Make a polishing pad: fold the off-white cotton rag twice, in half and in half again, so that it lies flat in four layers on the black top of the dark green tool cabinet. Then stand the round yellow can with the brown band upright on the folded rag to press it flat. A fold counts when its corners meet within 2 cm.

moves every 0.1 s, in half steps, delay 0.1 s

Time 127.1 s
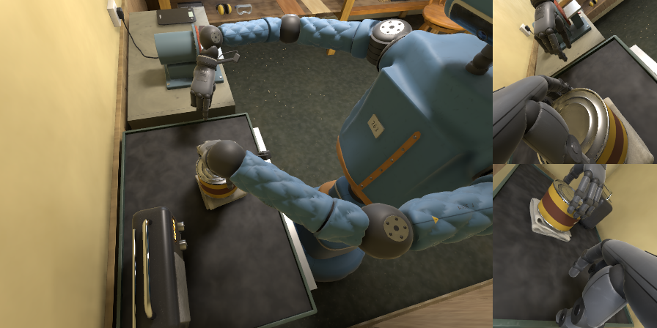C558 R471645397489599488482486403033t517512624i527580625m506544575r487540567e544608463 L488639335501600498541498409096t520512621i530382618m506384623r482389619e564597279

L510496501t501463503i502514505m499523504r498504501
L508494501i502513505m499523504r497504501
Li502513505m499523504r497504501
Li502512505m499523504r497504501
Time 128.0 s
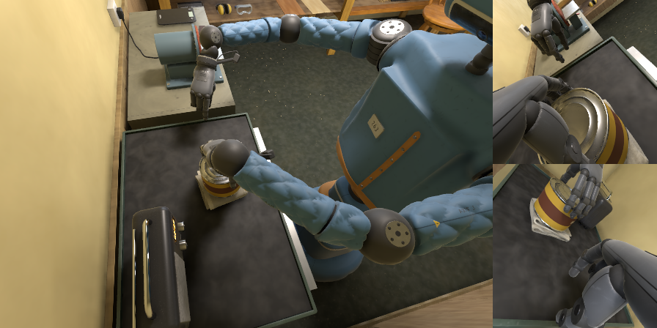C558 R471645397489599488482486403033t517512624i527580625m506544575r487540567e544608463 L490640336501600498541498409096t520512621i530383618m506384623r482389619e564597278

L510494501i502512505m499523504r497506502
L510494501i502512505m499523504r497507502
L508494501i502513505m499523504r497506502
Li502513505m499523504r497506502
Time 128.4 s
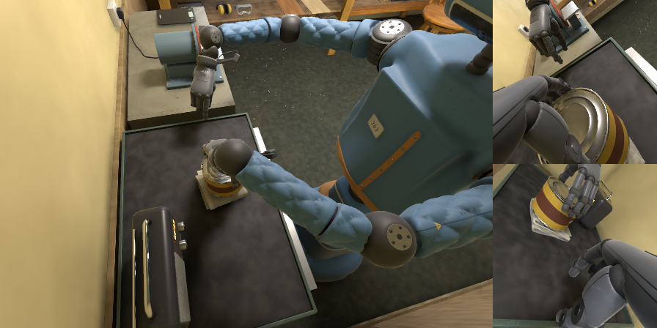C558 R471645397489599488482486403033t517512624i527580625m506544575r487540567e544608463 L491640337501600498541498409096t521512621i530383618m506384623r482390619e565598277

Lt501462503i502513505m499523504r497506502
L505494498i502512505m499523504r497506502
Li502512505m499523504r497506502
Li502512505m499523503r497506502
L503494499i502513505m499523503r497507502
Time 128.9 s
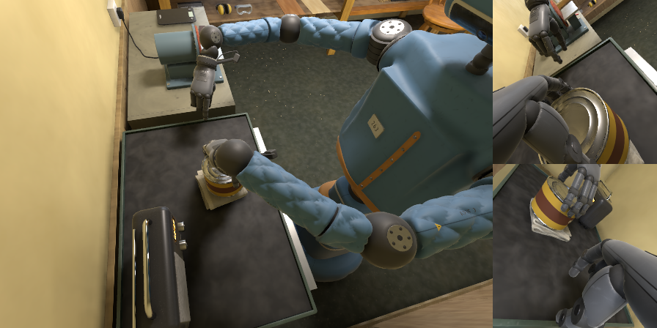C558 R471645397489599488482486403033t517512624i527580625m506544575r487540567e544608463 L492640337501600498541498409096t521512621i530383618m506384623r482390619e565598276

L499494497i502513505m499523503r497507502
L498496495i502513505m499523504r497507502
L496498494t500462503i502512505m499523504r497506502
L498500495i502512505m499523504r497506502
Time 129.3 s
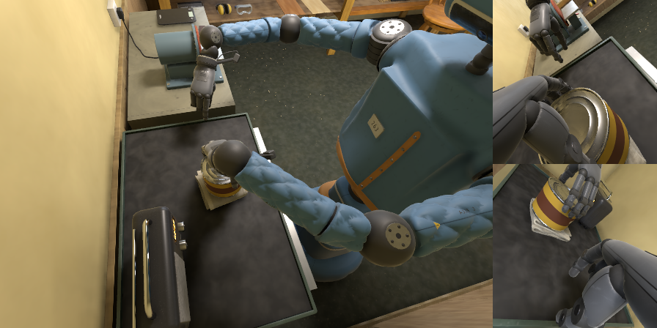C558 R471645397489599488482486403033t517512624i527580625m506544575r487540567e544608463 L491641336501600498541498409096t521512621i530383618m506384623r482390619e565598277

L501500498i502512505m499523504r497506502
L503502499i502513505m499523503r497507502
L505504498i502513505m499523503r497507502
L505504498t499462503i502513505m499524503r497507502
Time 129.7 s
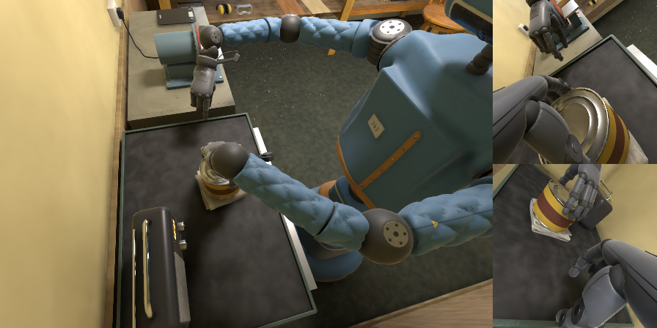C558 R471645397489599488482486403033t517512624i527580625m506544575r487540567e544608463 L490642336501600498541498409096t521512621i530383618m506384623r482390619e564599278

L503506497i502512505m499523504r497507502
L503508499i502512505m499523504r497507502
L503494499i502512505m499523504r497506502
Li502513505m499523504r497506502
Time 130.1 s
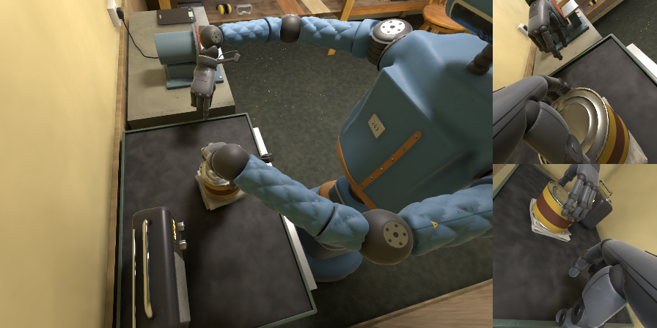C558 R471645397489599488482486403033t517512624i527580625m506544575r487540567e544608463 L490643336500600499541498409096t521512621i530383618m506384623r482390619e564599278

Li502513505m499524504r497507502
L505496498i502513505m499524503r497507502
Lt499461503i502513505m499524503r497507502
Li502513505m499524503r497507502
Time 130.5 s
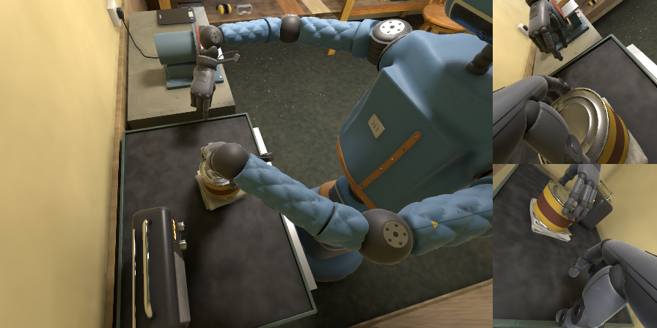C558 R471645397489599488482486403033t517512624i527580625m506544575r487540567e544608463 L490642336501600498541498409096t521512621i530384618m506384623r482390619e564599278

Rt500502500i500497500 L504494499i502513505r497507502
Rt500504500i500495500 L505478498i502513505r497507502
R503496497500502500500 L504460495i502513505r497507502
R504494489501508498500t500504500i500496500 L509450480500502500500i502513505r497507502
R505492479501516498500i500496500 L518452460500504500500i502513505r497507502
